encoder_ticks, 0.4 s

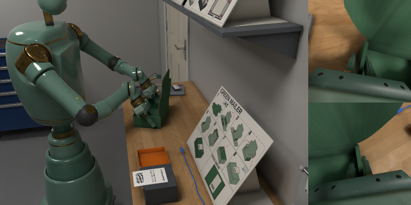R joints 51 22 -71 97 51 -108 -75, 520 -108 27, 54 -15 -83, -12 -99 11, 16. L joints 46 25 -61 97 46 -88 -101, 546 104 32, 57 -8 -82, -13 -99 0, 23. Torso joints 372. Base. Camera 642 -1318 735, -8 89 -44, 100 7 -5
2631,2298,1238,3150,2628,820,1200,16,2574,2336,1350,3150,2568,1046,894,23,372,0,0,2048

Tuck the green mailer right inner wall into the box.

2624,2293,1220,3127,2594,847,1195,12,2576,2334,1350,3146,2571,1046,891,23,371,0,0,2048
